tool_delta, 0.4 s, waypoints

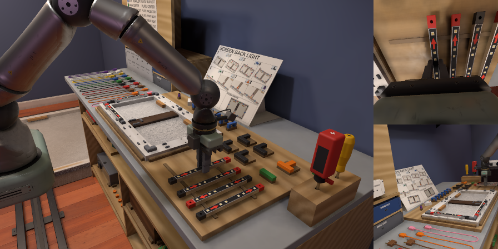R 49 454 652, 1 100 -1, 54 -1 -84, 15. Camera 502, 0 44 90, 100 0 0

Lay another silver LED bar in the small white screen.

R484440453500500466485
